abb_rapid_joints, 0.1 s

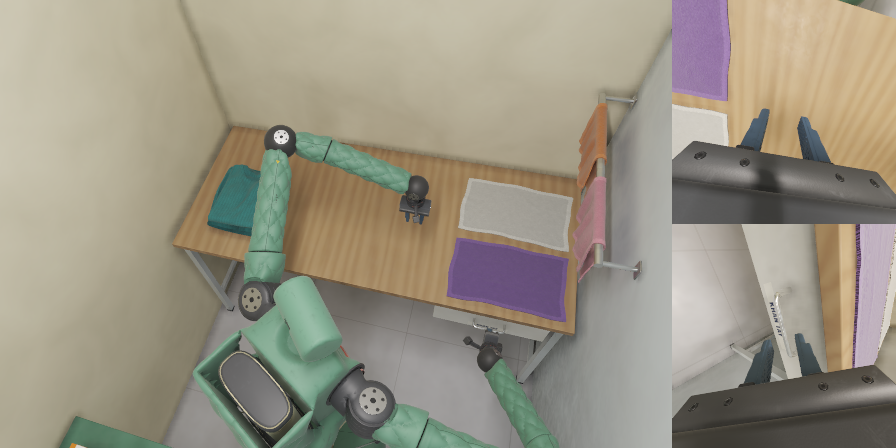R joints 77 71 -113 124 -159 31 -28, 660 -302 775, 61 35 -71, 62 35 71, 31. L joints 120 39 -124 110 108 -70 91, 731 154 1051, 0 0 -100, -49 87 0, 41. Torso joints 669. Base. Camera -103 -501 2698, 31 44 -84, 72 -69 -10
T_ROB_R: MoveAbsJ [77.1,70.6,-112.7,124.0,-159.1,31.0,-28.0], vmax, fine, tool0;
T_ROB_R: g_MoveTo 31.1;
T_ROB_L: MoveAbsJ [120.3,38.6,-123.7,110.2,107.8,-69.6,91.2], vmax, fine, tool0;
T_ROB_L: g_MoveTo 40.8;
Set_torso [669.0];
Set_base [0.0,0.0,0.0];

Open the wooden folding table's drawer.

T_ROB_R: MoveAbsJ [73.1,68.3,-109.2,121.5,-159.8,31.3,-27.8], vmax, fine, tool0;
T_ROB_L: MoveAbsJ [120.4,38.5,-123.7,110.2,108.0,-69.7,91.6], vmax, fine, tool0;
Set_base [0.1,0.3,0.0];
